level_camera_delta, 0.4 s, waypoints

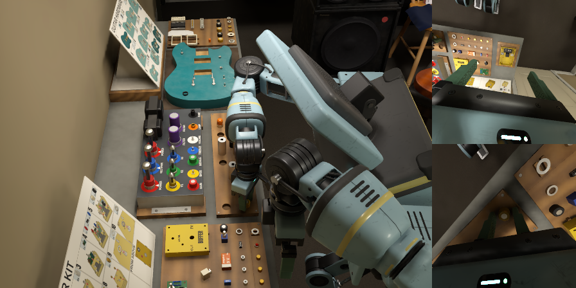R 69 1065 913, 0 100 0, -47 0 -88, 36. L 112 721 511, 0 100 0, -5 0 -100, 110. Base. Camera 1081, -1 67 74, 100 2 0

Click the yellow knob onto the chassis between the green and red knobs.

R500503500500500500476 L500500500 B500500500
